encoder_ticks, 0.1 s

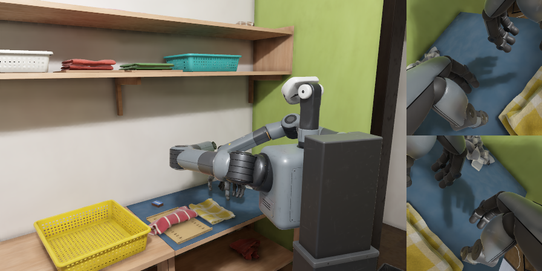R joints 109 10 -107 69 -87 82 -49, 509 105 75, -2 7 -100, 61 -79 -7, 45, tips 17 16 123, 26 77 125, 6 78 125, -15 78 121. L joints 73 53 -73 78 116 -63 -55, 632 150 74, -2 8 -100, -9 99 8, 46, tips 17 -16 124, 26 -78 125, 6 -78 125, -15 -77 121. Torso joints 606. Base. Camera -782 554 663, 95 -23 -20, -23 -97 -2
3293,2163,830,2835,1060,2982,1486,45,17,16,123,26,77,125,6,78,125,-15,78,121,2881,2657,1216,2930,3362,1336,1427,46,17,-16,124,26,-78,125,6,-78,125,-15,-77,121,606,0,0,2048

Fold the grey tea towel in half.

3298,2166,832,2844,1060,2984,1493,46,17,16,123,27,77,124,6,78,125,-16,78,121,2881,2667,1215,2949,3361,1340,1435,46,17,-15,124,27,-78,125,6,-78,125,-16,-77,121,605,39,-1,2019
